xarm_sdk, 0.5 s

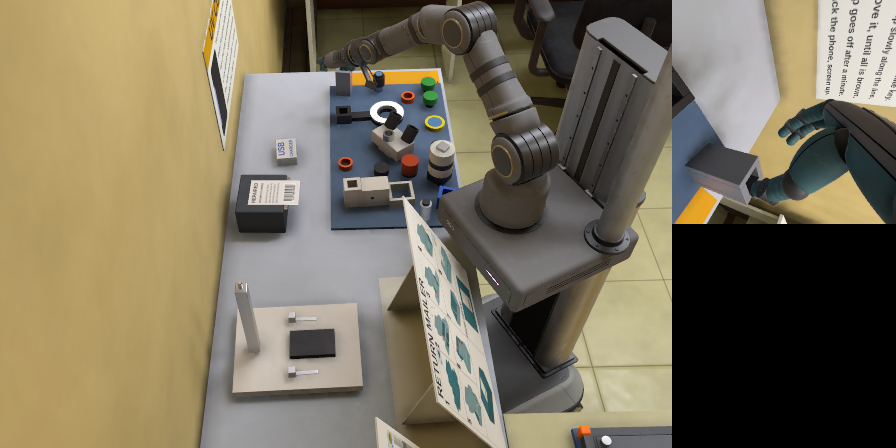R 155 -615 122, -36 -54 -76, 83 -55 0, 55, tips 13 6 105, 18 73 106, 3 73 105. Base. Camera 792 702 1225, -27 -59 -76, -89 45 -3
arm.set_servo_cartesian([154.7, -615.2, 122.0, -180.0, 40.9, 56.3])
arm.set_gripper_position(575)
arm.move_thumb(12.7, 6.0, 104.7)
arm.move_index(17.7, 73.1, 105.6)
arm.move_middle(3.4, 73.2, 105.3)
base.move(0.0, 0.0, 0.0)

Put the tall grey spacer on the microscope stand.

arm.set_servo_cartesian([136.0, -629.6, 109.4, -179.9, 42.0, 54.0])
arm.set_gripper_position(581)
arm.move_thumb(13.0, 5.3, 104.7)
arm.move_index(17.7, 73.2, 104.8)
arm.move_middle(3.4, 72.9, 105.3)
base.move(-0.1, 0.0, 0.0)
